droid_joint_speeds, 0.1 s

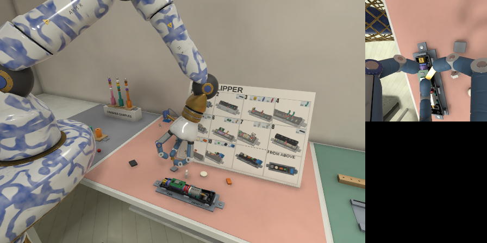R joints 32 50 -20 104 17 56 -15, 298 -253 82, -31 32 -89, 62 -65 -45, 26, tips 0 -19 131, 19 8 132, -21 10 133. Torso joints 579. Base. Camera -147 -520 467, 81 40 -44, 44 -90 -2

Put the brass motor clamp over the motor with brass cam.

[0.47, 0.28, -0.27, -0.35, 0.65, 0.29, 0.32, 0.92, 0.000, 0.000, 0.000, 0.000, 0.000, 0.000, 0.000, 0.000, 0.000, 0.003, 0.000, 0.000, 0.00]
